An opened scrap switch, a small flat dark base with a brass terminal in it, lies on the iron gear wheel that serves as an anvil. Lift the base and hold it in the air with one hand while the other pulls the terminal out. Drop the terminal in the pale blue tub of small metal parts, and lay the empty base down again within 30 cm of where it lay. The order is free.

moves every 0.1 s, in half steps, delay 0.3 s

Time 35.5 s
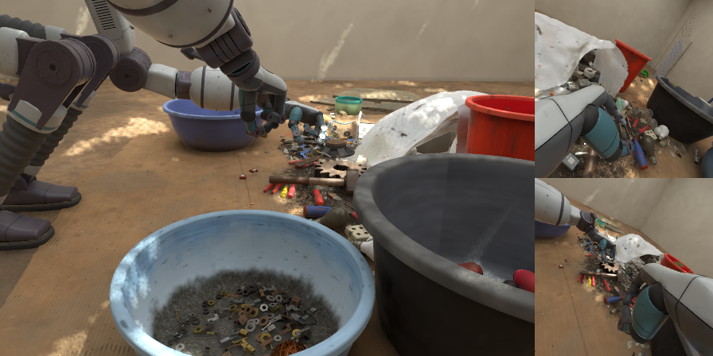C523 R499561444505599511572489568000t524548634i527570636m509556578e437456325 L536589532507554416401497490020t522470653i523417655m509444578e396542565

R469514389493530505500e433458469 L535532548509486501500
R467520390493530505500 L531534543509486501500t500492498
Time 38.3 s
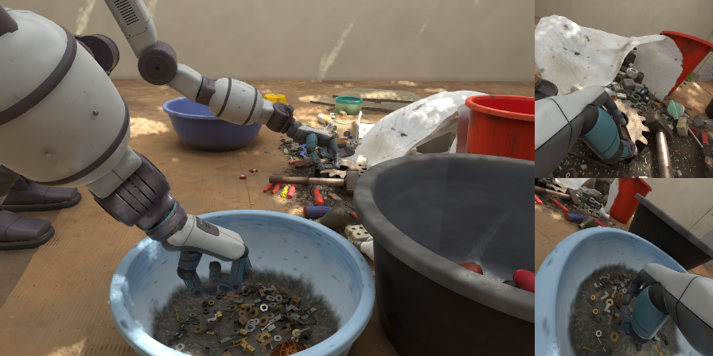C523 R481614384500600500598500520000t524547634i527571636m509556578e420467322 L554617558525566429406500466022t524473653i523416655m509444578e416537563

R499428498i499506499m500500508 L492450518t498508500m500501507
R500412500m500501506 L491430525t498503500m500500507
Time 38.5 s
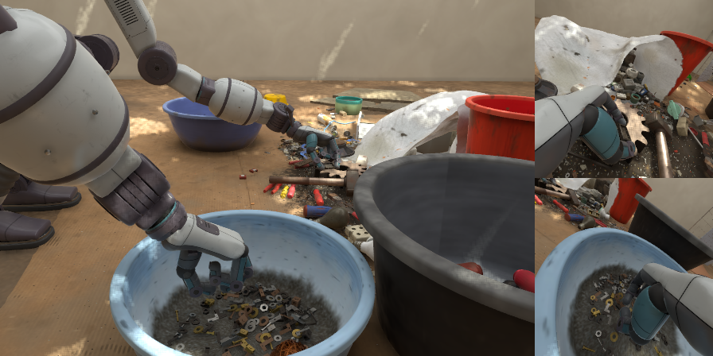C523 R481613385500600500598500520001t524543634i527575636m509554583e419466321 L554617558526566429406500466025t524474653i523415655m509444578e416537563

R500402500 L489414526t499498500m500500507
R500402500 L490406524t499497500m500500507
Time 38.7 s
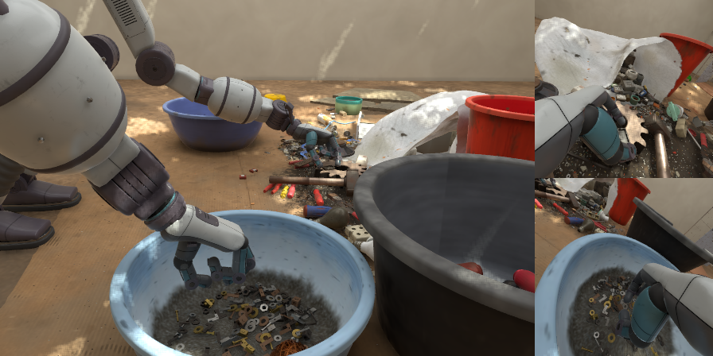C523 R481606384500600500598500520009t524537634i526580635m509553588e418461319 L554612559526566429406500466035t523481653i522407655m509445583e412538565

R500406500 L491408521m500501506
R500414500m500500501 L492416518
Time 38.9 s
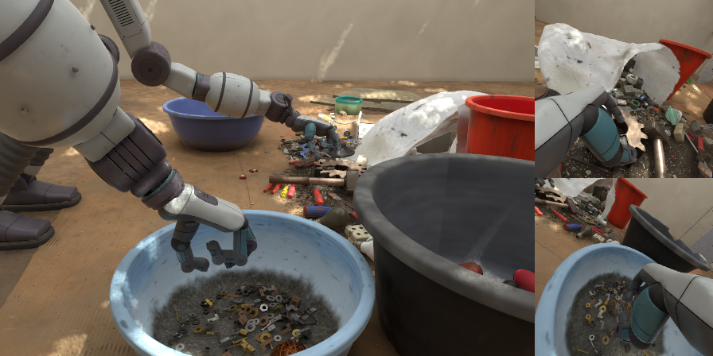C523 R481597384501600500598500520011t524536634i526581635m509554592e415454317 L553604562526566430406500466036t522481653i522405655m509445587e408538568

R500424500 L494426516
R500434500 L495436513
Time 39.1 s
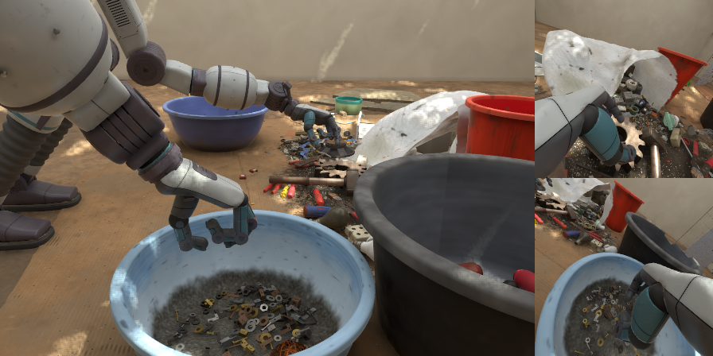C523 R481587384500600500598500520011t524536634i526581635m509554592e412447314 L552594564526566430406500465034t522479653i522405655m509445592e404538571

R500446500 L496448512
R502458499t500500499 L498458510
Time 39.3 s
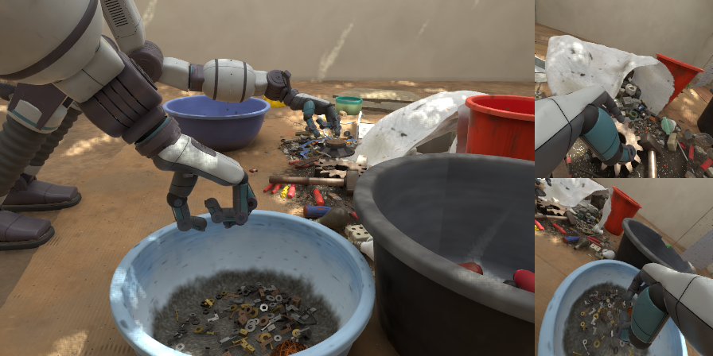C523 R481579384501600500598500520011t524536634i526581635m509554593e409442313 L551586566526566430406500465034t522479653i522405655m509446593e402538574

R500476500 L498476505
hold
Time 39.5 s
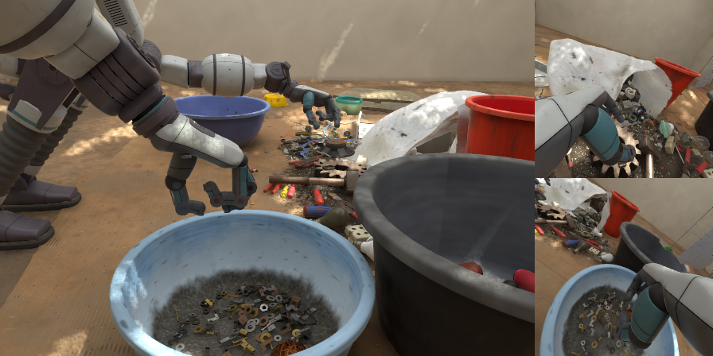C523 R481573384500600500598500520011t524536634i526581635m509554593e406438312 L551581567526566430406500465034t522479653i522405655m509446593e400537576

R500500500 L500500500
hold
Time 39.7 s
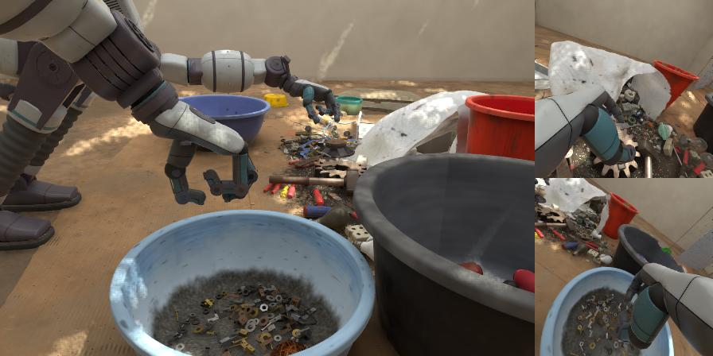C523 R481570384500600500598500520011t524536633i526581635m509554593e405436312 L550578568526566429406501465034t522479653i522405655m509446593e400537577

hold
hold
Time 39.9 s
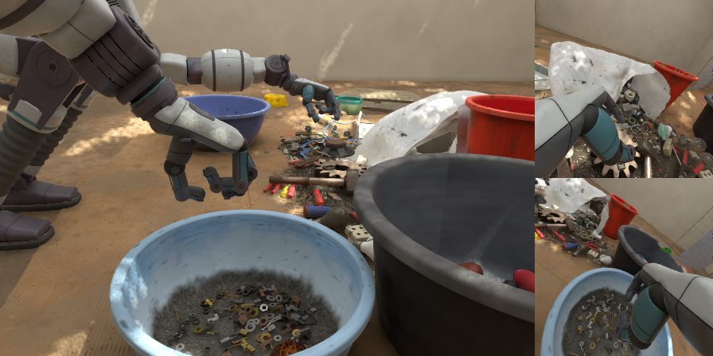C523 R481570384500600500598500520011t524536633i526581635m509554593e405436312 L550578568526566429406500466034t522479653i522405655m509446593e400537577

hold
hold
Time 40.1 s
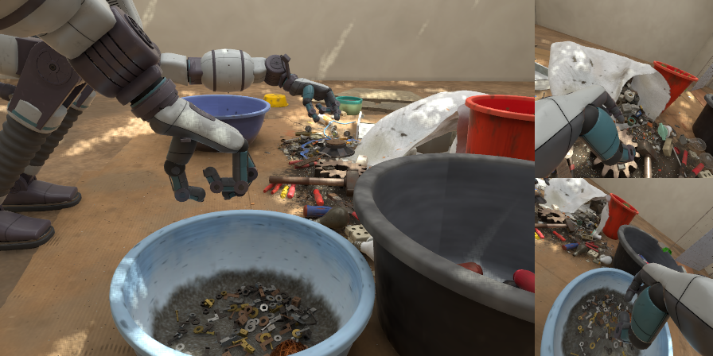C523 R481570384500600500598500520011t524536633i526581635m509554593e405436312 L550578568526566429406500466034t522479653i522405655m509446593e400537577

hold
hold
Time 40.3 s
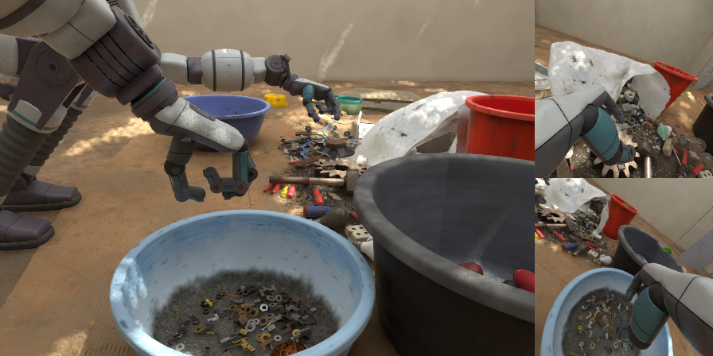C523 R481570384500600500598500520011t524536633i526581635m509554593e405436312 L550578568526566429406500466034t522479653i522405655m509446593e400537577

hold
hold
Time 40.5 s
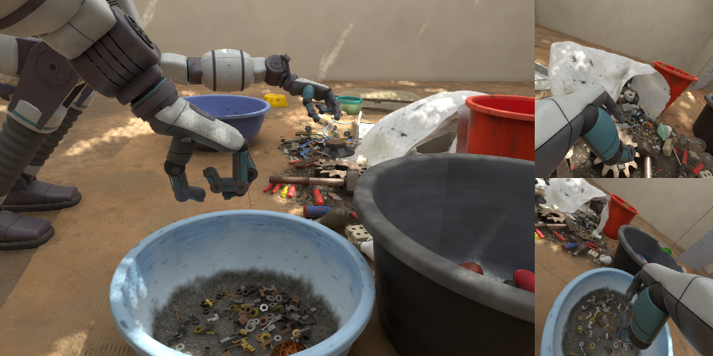C523 R481570384500600500598500520011t524536633i526581635m509554593e405436312 L550578568526566429406500466034t522479653i522405655m509446593e400537577

done
